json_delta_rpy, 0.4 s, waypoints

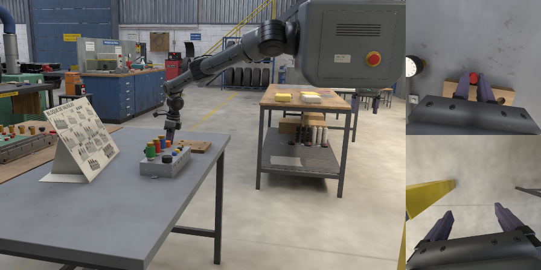R 518 -289 205, 0 0 -100, 0 100 0, 94. L 476 672 26, 3 15 -99, 99 -17 0, 21. Base. Camera -1269 420 485, 97 5 -23, 5 -100 2

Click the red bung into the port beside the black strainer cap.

{"right": {"position": {"x": -0.1, "y": -0.3, "z": 0.0}}, "left": {"position": {"x": -0.4, "y": 0.1, "z": 15.5}, "rotation": {"roll": 0.0, "pitch": 0.0, "yaw": 1.2}, "grip": 0.11}, "base": {"forward": -0.2, "left": 0.0, "turn_left": 0.0}}
